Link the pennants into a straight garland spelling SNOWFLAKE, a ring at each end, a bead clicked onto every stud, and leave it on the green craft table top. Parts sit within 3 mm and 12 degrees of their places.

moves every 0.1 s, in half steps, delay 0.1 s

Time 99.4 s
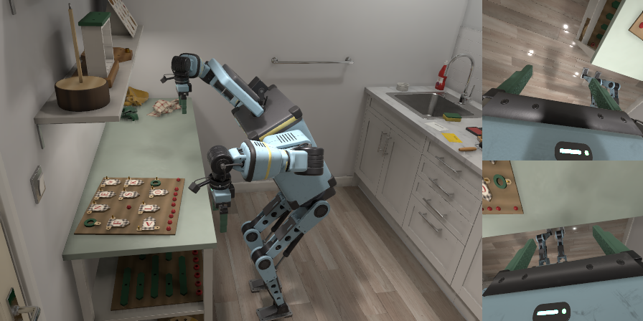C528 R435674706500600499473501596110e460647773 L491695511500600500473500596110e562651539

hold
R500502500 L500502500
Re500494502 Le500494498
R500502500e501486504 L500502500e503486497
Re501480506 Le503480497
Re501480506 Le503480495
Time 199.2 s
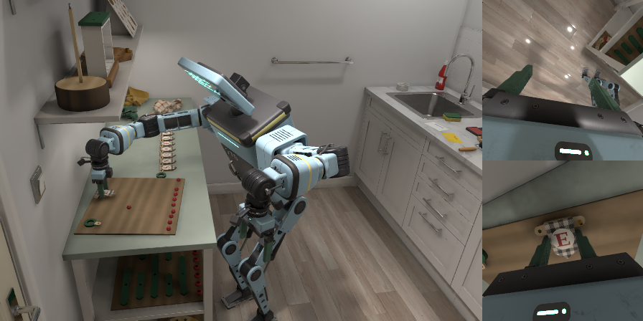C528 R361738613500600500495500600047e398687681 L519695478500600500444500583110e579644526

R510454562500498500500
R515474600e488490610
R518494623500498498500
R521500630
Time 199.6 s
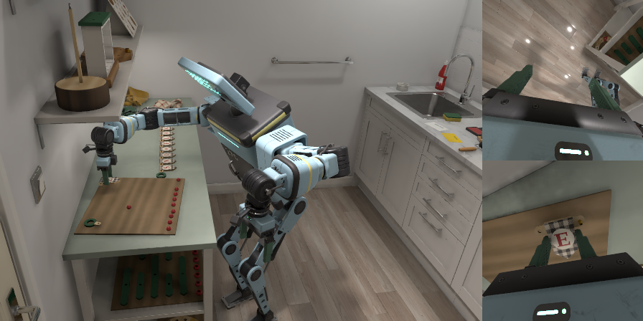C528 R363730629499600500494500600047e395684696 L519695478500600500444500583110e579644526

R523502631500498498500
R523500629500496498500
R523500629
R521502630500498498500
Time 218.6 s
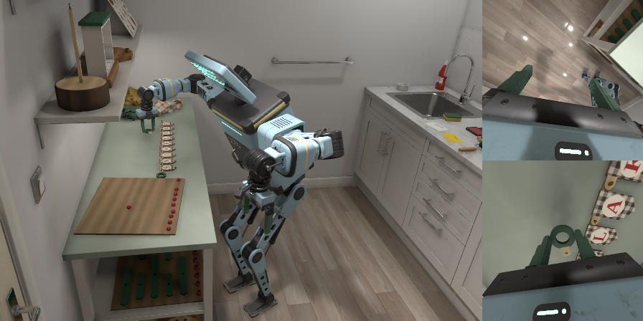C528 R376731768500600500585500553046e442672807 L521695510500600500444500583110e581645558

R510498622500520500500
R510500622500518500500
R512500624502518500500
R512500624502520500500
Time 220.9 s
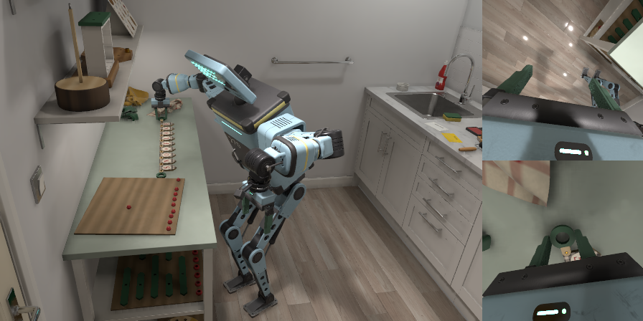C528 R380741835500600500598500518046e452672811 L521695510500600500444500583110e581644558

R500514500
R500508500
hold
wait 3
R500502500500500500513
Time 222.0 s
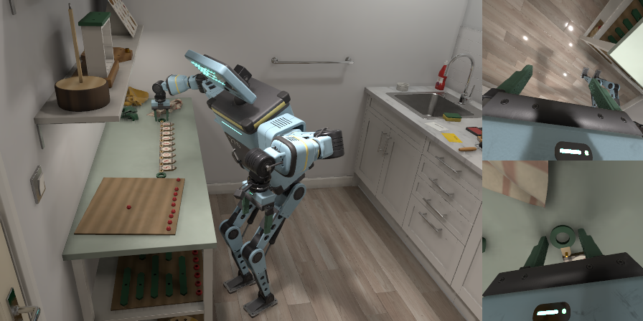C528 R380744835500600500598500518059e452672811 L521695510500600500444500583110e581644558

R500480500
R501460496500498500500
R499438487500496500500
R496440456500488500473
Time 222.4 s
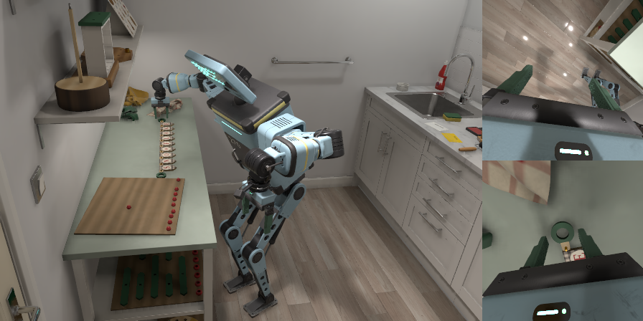C528 R380738834500600500598500519059e453671812 L521694510500600500444500583110e581644558

R494464414500478500500
R490486385500472498500
R489496374499468498500
R489500372498468500500e490506498
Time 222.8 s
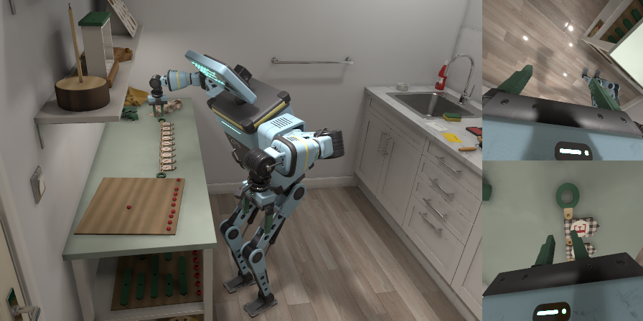C528 R379730815500600501594500535032e456668812 L521695510500600500444500583110e581644558

R492502371498468500500e482512496
R489502372498468500500
R489502372498468500500
R491502373500468500500
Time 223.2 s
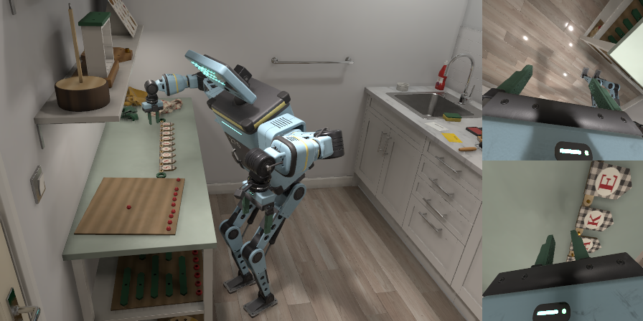C528 R378730788500600500582500557032e452669811 L521694510500600500444500583110e581644558

R491500373500468500500
R493500373498468500500
R497500372498468500500
R501500375500468500500
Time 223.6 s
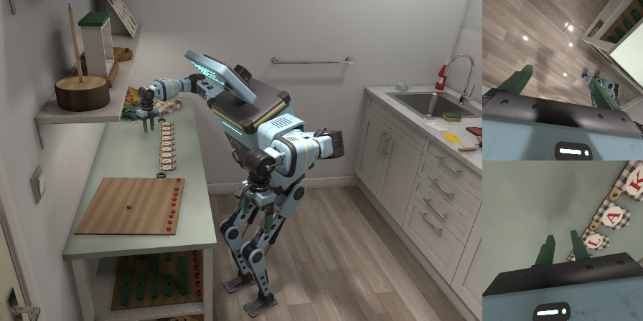C528 R377730760500600500567500575032e441672806 L521694510500600500444500583110e581644558

R504500371498468500500
R509500373498468500500
R515500374500470500500
R523500376500470500500e433522437
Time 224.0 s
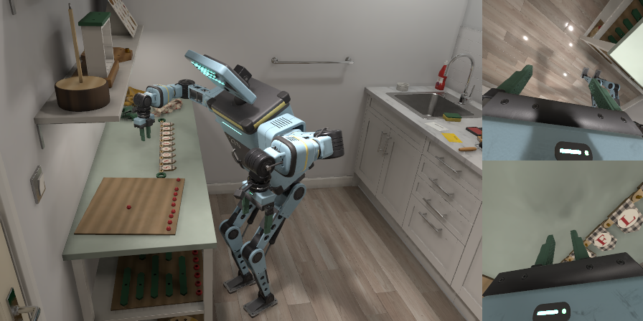C528 R379730733500600500547500588032e427678797 L521694510500600500444500583110e581644558

R531500378498470500500
R541500380498470500500
R552502385500474500500
R563500390500476500500
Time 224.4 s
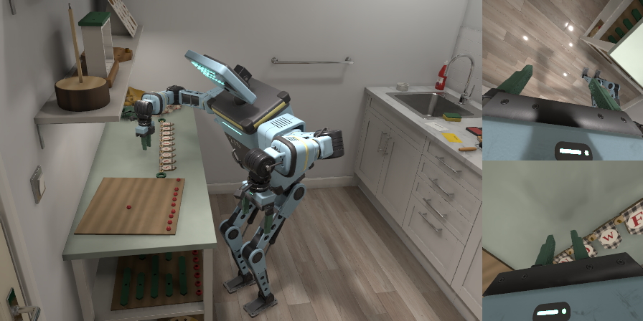C528 R388730707500600500526500596032e414683782 L521695510500600500444500583110e581644558

R572500396498476500500e457512422
R579500401498478500500
R583500402500478500500
R583500402500478500500
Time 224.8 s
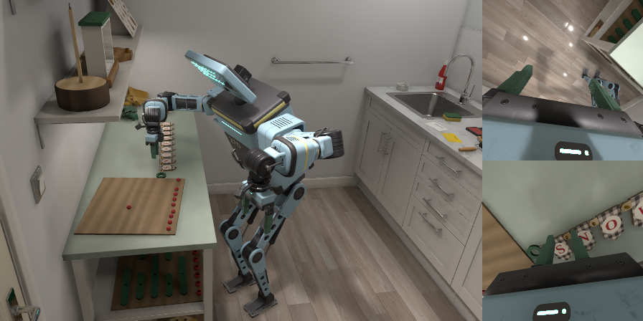C528 R404730686500600500510500600032e404687765 L521694510500600500444500583110e581644558

R581500402498478500500
R582500404498478500500e480504384
R583500402500478500500
R577502409500480500500
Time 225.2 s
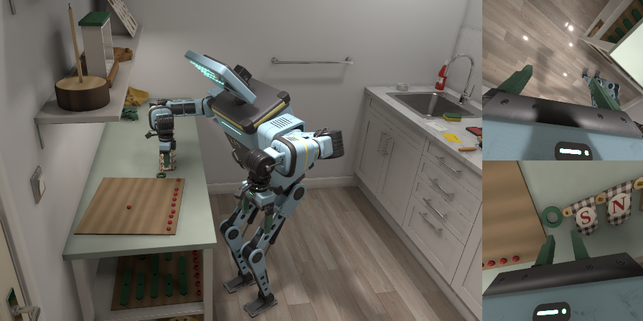C528 R422730666499600500493500600032e399690741 L521695510500600500444500583110e581644558

R568508421499484498500
R546516445498488500500
R525524471
R509522490
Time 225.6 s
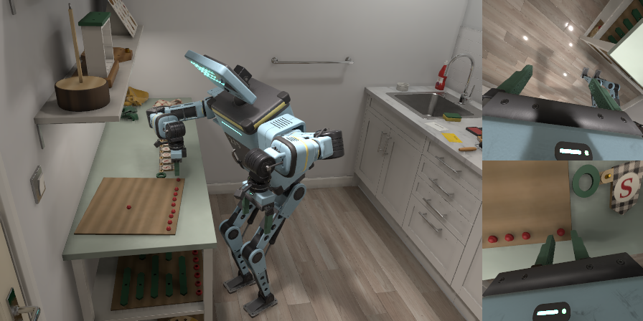C528 R435733651499600500482500598032e400691719 L521695510500600500444500583110e581644558

hold
R500502500500498500500
hold
hold
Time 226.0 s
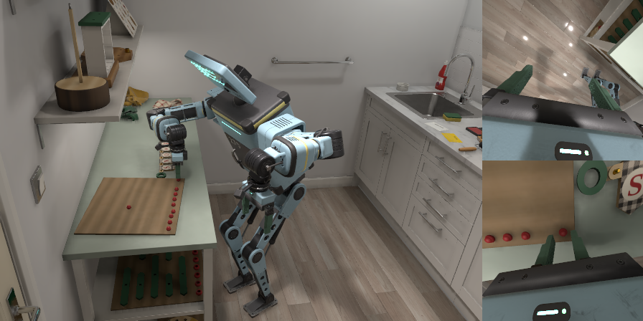C528 R435735651499600500481500598032e400693718 L521694510500600500444500583110e581644558

hold
R500512502
R501524502
R501530502
R502526500
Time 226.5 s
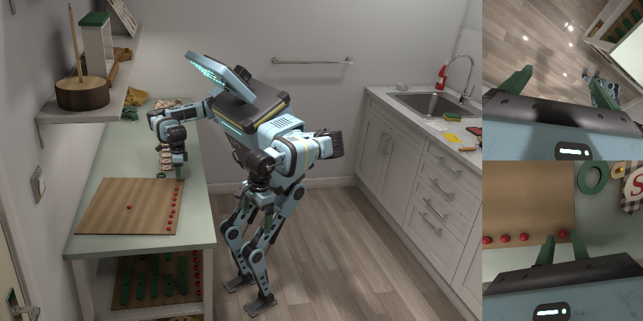C528 R436737651499600500481500598032e400695718 L521695510500600500444500583110e581644558

R500516500
R500506500
hold
hold
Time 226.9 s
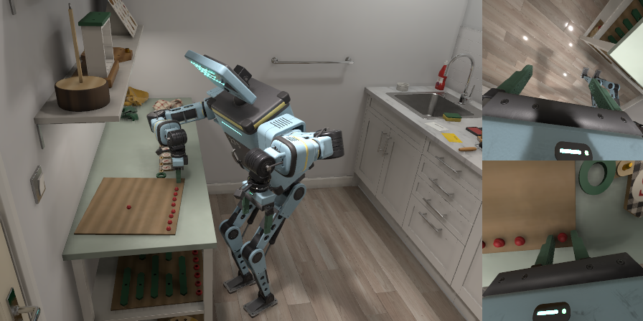C528 R436741651499600500481500598032e401697719 L521695510500600500444500583110e581644558

R500500500500502500468
hold
hold
hold
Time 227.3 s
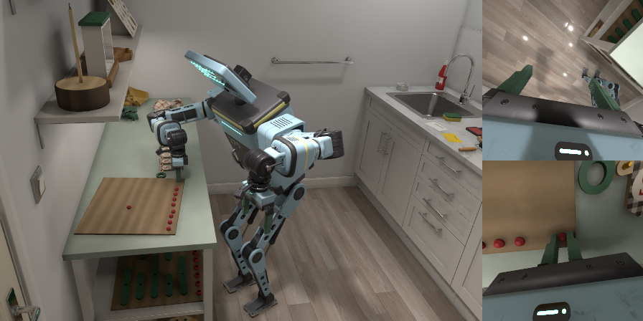C528 R436741651499600500482500598017e401697719 L521695510500600500444500583110e581644558

R500498500
R500486500
R498470501
R486454515
R469448534e486448544
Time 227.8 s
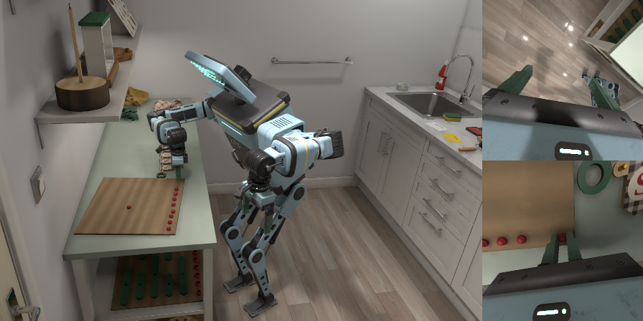C528 R435738651500600500482500598017e401695719 L521695510500600500444500583110e581644558

R444462563e487446581
R424484587500500498500e493464616
R415498599
R415500599
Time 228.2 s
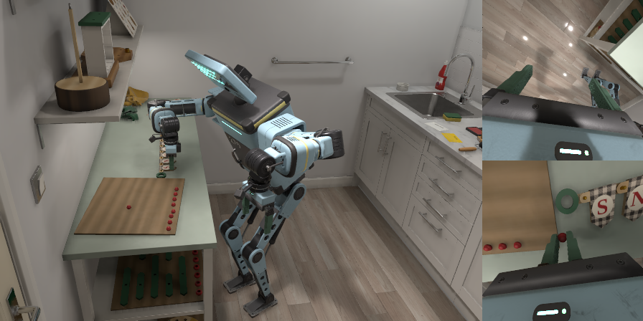C528 R424730663500600500482500598017e398686735 L521695510500600500444500583110e581644558

R415500597
R415500597
R413500599
R415500599e539482587
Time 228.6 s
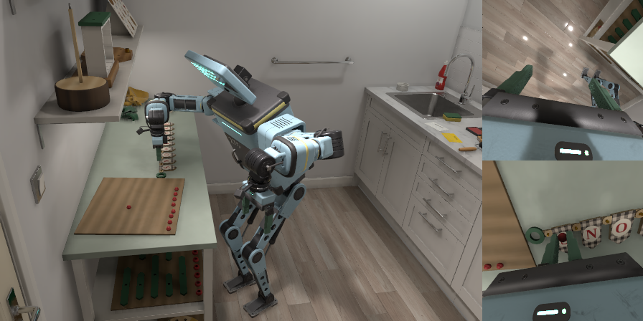C528 R406730683500600499482501598017e402685760 L521694510500600500444500583110e581645558

R422502603502500500500
R431500609
R443500618
R455498623
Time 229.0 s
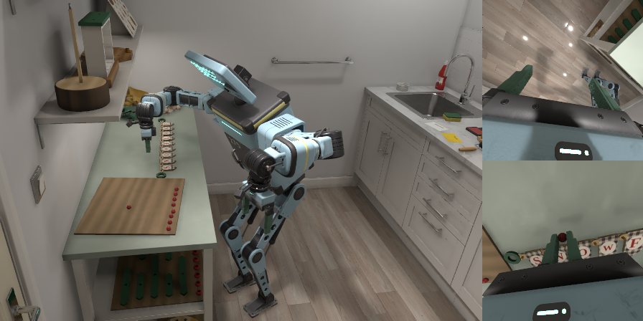C528 R388731705500600500482501598017e411682779 L521695510500600500444500583110e581645558

R468500626
R476500626
R484500628
R490500629
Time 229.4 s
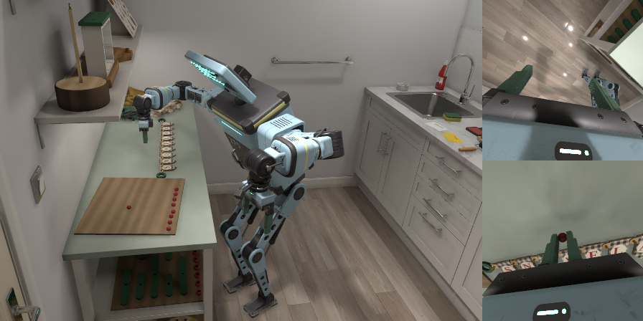C528 R380730732500600499482501598017e425679795 L521695510500600500444500583110e581644558

R498500631
R502500632
R506500631
R509500627502498499500e565486530
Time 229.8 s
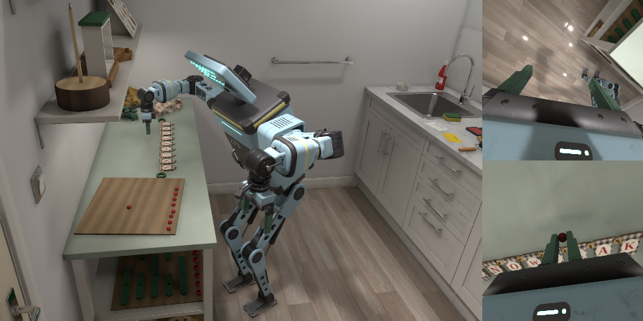C528 R378730760500600499482501598017e440674806 L521695510500600500444500583110e581644558

R513500628e558492524
R513500628
R512500630
R513500628
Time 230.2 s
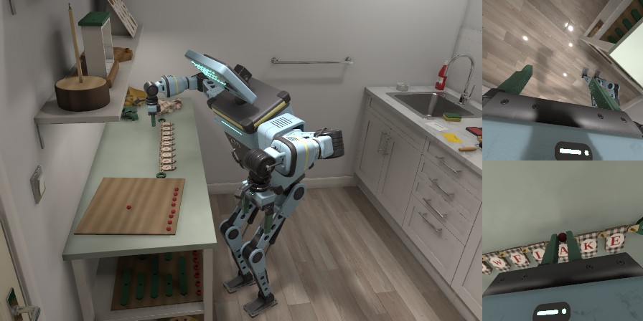C528 R379731788500600500481500598017e453671812 L521694510500600500444500583110e581644558

R513500628
R511502626500500500500e516502504
R509512609e504506501
R507526584e492510500
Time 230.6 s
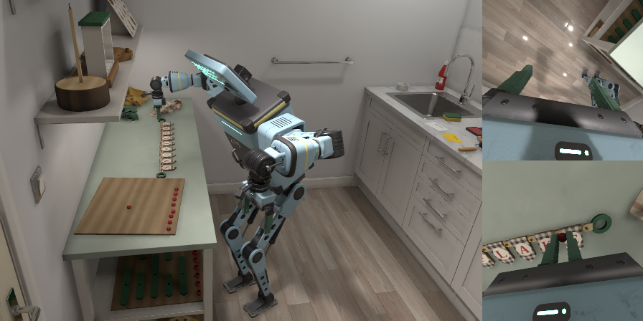C528 R381731815500600499481501598017e458670813 L521695510500600500444500583110e581644558

R504532546
R501532513
R499520498
hold
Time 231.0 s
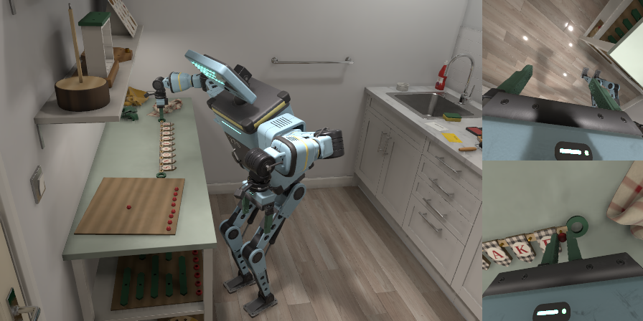C528 R382737827500600500482500598017e457671813 L521694510500600500444500583110e581644558

R500500500
hold
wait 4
R500508498
R499516496
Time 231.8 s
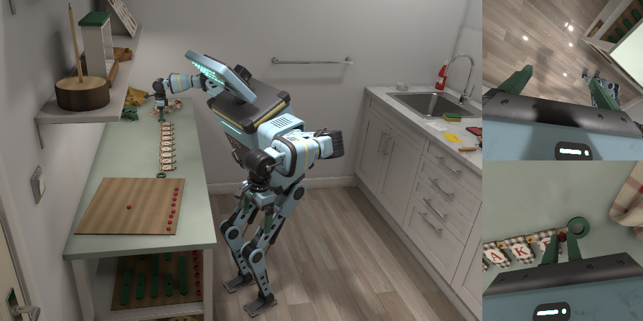C528 R382738827500600500482500598017e457671813 L521695510500600500444500583110e581644558

R499520496
R499520498
R500520500
R500520500
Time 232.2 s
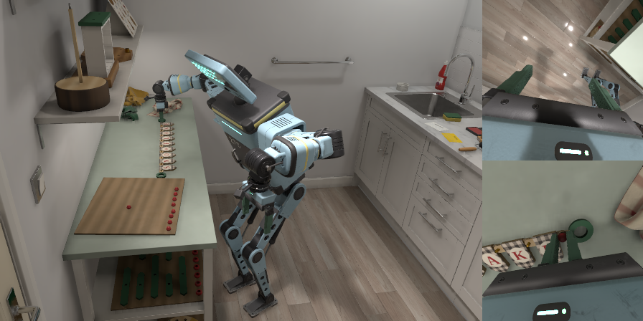C528 R382741826499600500482500598017e457672813 L521695510500600500444500583110e581644558

R500522500
R500520500
R500514500
R500506500
